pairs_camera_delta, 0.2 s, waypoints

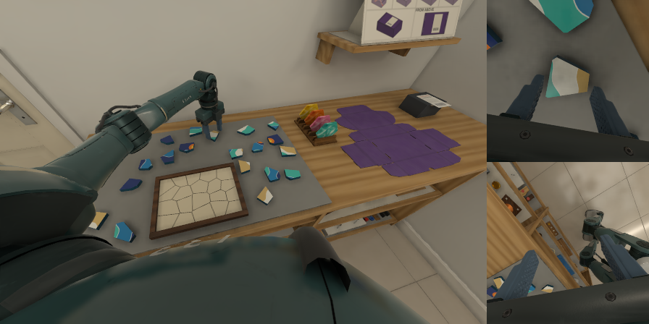R 418 44 159, 0 68 74, -6 74 -68, 80. L -125 -127 716, 1 67 75, 59 -61 53, 60. Base. Head 19 48. Camera 485, 0 -67 -74

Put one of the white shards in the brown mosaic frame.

L: position x=+0 y=+3 z=+5 | head pan=-0.1 tilt=-0.1
